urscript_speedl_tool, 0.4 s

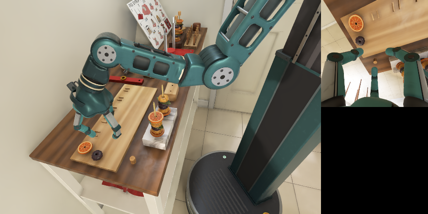R -191 402 344, 1 100 0, 92 -1 39, 63, tips 0 -39 152, 34 20 152, -34 20 152. Base. Camera 1356, -5 69 73, 100 7 0

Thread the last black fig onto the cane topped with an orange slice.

speedl(in_tool([-0.022, -0.108, 0.084, 0.00, 0.00, -0.03]), a=5)
rq_move(147)
set_thumb([0.000, 0.000, 0.000])
set_index([0.000, 0.000, 0.000])
set_middle([0.000, 0.000, 0.000])
set_base([0.000, 0.000, 0.000])
